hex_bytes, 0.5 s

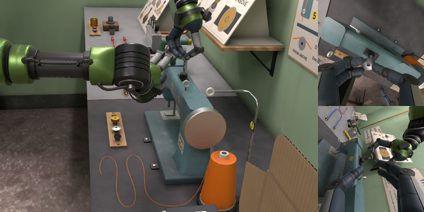R 35 351 938, 40 5 92, 21 -98 -4, 29, tips 0 -24 145, 12 23 146, -12 23 146. L 90 355 1042, 0 100 1, 59 1 -81, 14, tips 0 10 129, 12 -21 131, -12 -21 131. Base. Camera 618, 2 44 90, 100 -5 0

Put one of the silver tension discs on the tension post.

800800800800800800C3E800800800800800800800800800810800861800800800FFF800800800800800800800800800800800800
